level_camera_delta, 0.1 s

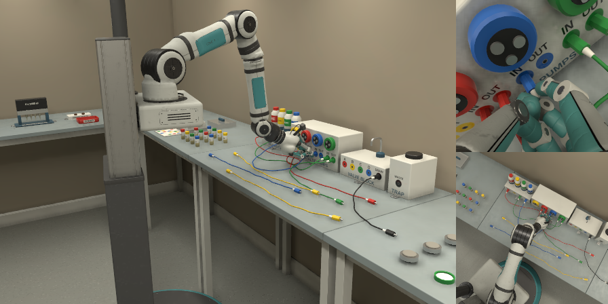R 326 525 1801, 81 53 24, -49 85 -20, 20, tips 0 30 91, 14 2 148, -4 -9 128, 7 -12 110, -8 5 145. Base. Camera 578, -1 27 96, 100 3 0

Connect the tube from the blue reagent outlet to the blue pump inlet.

R496501498495500508505t500498509i497499500m495497494r503498492l502499500
